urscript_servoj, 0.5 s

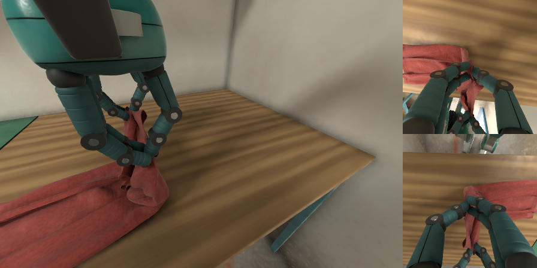R joints 93 26 -72 108 88 -91 -13, 326 50 149, 0 0 -100, -41 91 0, 0, tips 0 -10 145, 12 1 146, -12 2 146. L joints 90 50 -76 100 -88 86 4, 455 114 147, -1 0 -100, 43 -90 0, 0, tips 0 11 146, 12 -7 147, -12 -6 147. Torso joints 483. Base. Head -6 34. Camera 196 -9 256, 82 -8 -57, -10 -100 0
servoj([1.6250, 0.4452, -1.2629, 1.8797, 1.5278, -1.5886, -0.2325]) # right
rq_move(255) # right
set_thumb([0.000, -0.010, 0.145]) # right
set_index([0.012, 0.001, 0.146]) # right
set_middle([-0.012, 0.002, 0.146]) # right
servoj([1.5699, 0.8707, -1.3187, 1.7397, -1.5409, 1.4923, 0.0690]) # left
rq_move(255) # left
set_thumb([0.000, 0.011, 0.146]) # left
set_index([0.012, -0.007, 0.147]) # left
set_middle([-0.012, -0.006, 0.147]) # left
set_torso([0.483])
set_base([0.000, 0.000, 0.0000])
set_head([-0.0991, 0.6007])

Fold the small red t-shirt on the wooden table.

servoj([1.7017, 0.3346, -1.2238, 1.8030, 1.5764, -1.6243, -0.1886]) # right
set_thumb([0.000, 0.016, 0.130]) # right
set_index([0.012, -0.021, 0.134]) # right
set_middle([-0.012, -0.019, 0.135]) # right
servoj([1.5697, 1.0083, -1.2836, 1.8592, -1.4941, 1.5204, 0.0566]) # left
set_thumb([0.000, -0.019, 0.129]) # left
set_index([0.012, 0.017, 0.135]) # left
set_middle([-0.012, 0.016, 0.135]) # left
set_base([0.000, 0.000, 0.0001])
